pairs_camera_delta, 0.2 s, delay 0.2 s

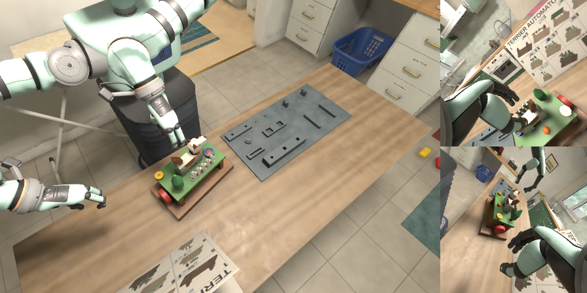R -304 135 525, 2 54 84, 98 -18 10, 29, tips 12 18 104, 20 60 105, 5 60 105. L -122 -19 553, -2 55 83, -73 -58 37, 33, tips 12 -16 104, 20 -62 106, 6 -62 105. Base. Camera 699, -1 -54 -84

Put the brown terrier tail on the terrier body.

R: position x=+0 y=+0 z=+0 thumb thumb_x=+0 thumb_y=+0 thumb_z=+0 index index_x=+0 index_y=+0 index_z=+0 middle middle_x=+0 middle_y=+0 middle_z=+0 | L: position x=-24 y=-51 z=+10 rotation rx=+0.2 ry=+0.1 rz=+0.1 grip=+2 thumb thumb_x=+0 thumb_y=+0 thumb_z=+0 index index_x=+0 index_y=-1 index_z=+0 middle middle_x=+0 middle_y=-1 middle_z=+0 | base forward=+0 left=+0 turn_left=+0.0
